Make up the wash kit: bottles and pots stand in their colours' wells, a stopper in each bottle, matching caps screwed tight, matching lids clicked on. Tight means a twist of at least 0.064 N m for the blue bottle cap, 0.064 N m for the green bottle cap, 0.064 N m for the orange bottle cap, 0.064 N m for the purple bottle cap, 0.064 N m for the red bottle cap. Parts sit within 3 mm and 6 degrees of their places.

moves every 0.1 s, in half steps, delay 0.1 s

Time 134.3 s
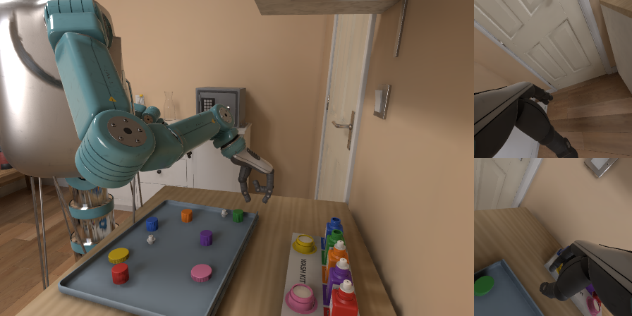C516 R505574424500600500600500495016t515525624i515569626m507544574e450528358 L426591571500600500407500462096t515512623i521394624m504394625e334522562

R418522599500490500500e486556567
R427532587500490500500e482550565
R443544571500492500500e479542554
R466550543e481526532
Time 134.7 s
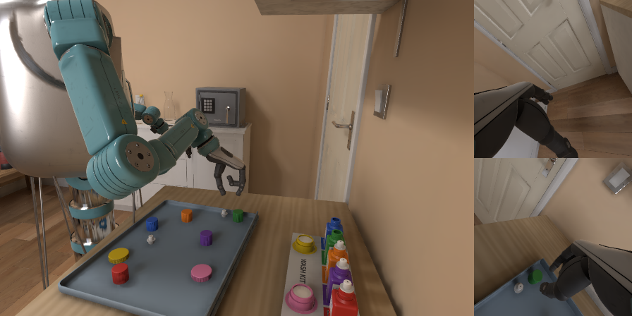C516 R490580443501600500600499502016t515525624i515569626m507544574e446539371 L426591571500600500407500462096t515512623i521394624m504394625e334522562

R484546519500498502500
R495532506
R498518502
R500508500
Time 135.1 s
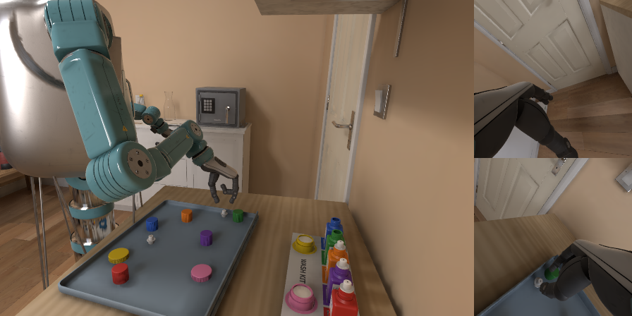C516 R488587445500600500600500503016t515525624i515569626m507544574e444541373 L426591571500600500407500462096t515512623i521394624m504394625e334522562

hold
hold
hold
R502516498t500504500i500494500
R502534498
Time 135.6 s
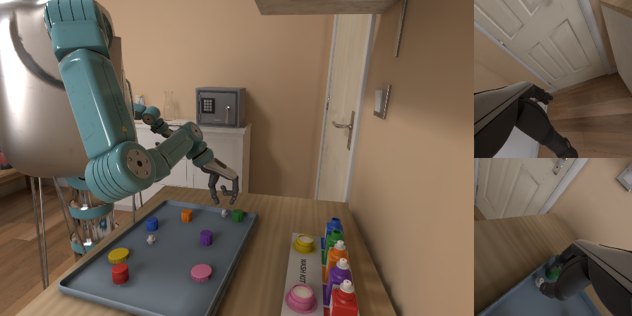C516 R488588445500600500600500503016t515525624i515568626m507544574e444541373 L426591571500600500407500462096t515512623i521394624m504394625e334522562

R500536500t500504500i500494500
R500528500t500504500i501493500
R500516500t500504500i501494500
Rt500504500i501493500
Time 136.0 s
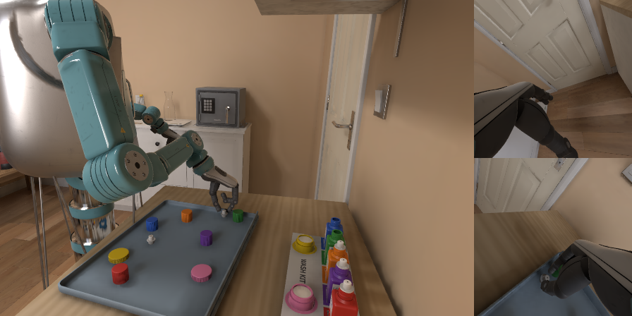C516 R488595445500600500600500503006t515531624i516560626m507544574e442542374 L426591571500600500407500462096t515512623i521394624m504394625e334522562

Rt500504500i501493500
Rt499502500i500496500
Rt500503499i501495498
R500496500t500507498i501491496m500500498
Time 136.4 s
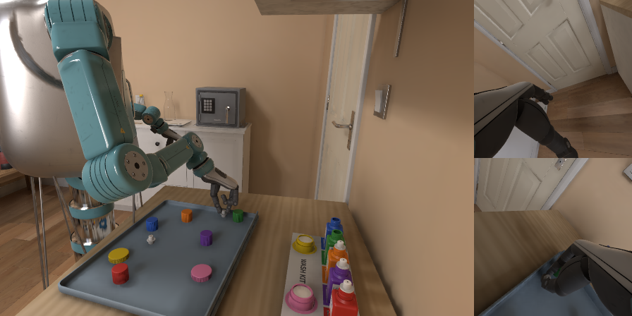C516 R488595445500600500600500503002t515532625i516556627m507544574e442542374 L426591571500600500407500462096t515512623i521394624m504394625e334522562

R500478500t502512496i502490495m500500497
R504456496i501493496m500500497
R518436484t502513496m500500497
R535428467t501511497m500500497e533470467
